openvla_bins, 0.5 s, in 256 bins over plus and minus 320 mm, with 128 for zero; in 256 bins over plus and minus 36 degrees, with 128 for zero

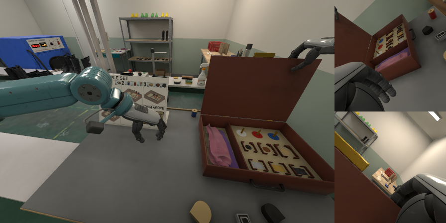R 535 -198 474, 7 42 91, 12 -90 41, 27, tips 15 27 124, 21 69 126, 4 68 125. L -57 89 377, 0 80 60, -96 17 -22, 39, tips 15 -20 124, 21 -74 125, 4 -74 125. Base. Head 0 37. Camera 489, 0 -80 -60

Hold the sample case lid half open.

127 130 124 130 128 128 72 128 128 128 128 127 128 128 127 128 128 128 128 128 128 128 105 128 128 128 128 128 128 128 128 128 128 128 128 128 128
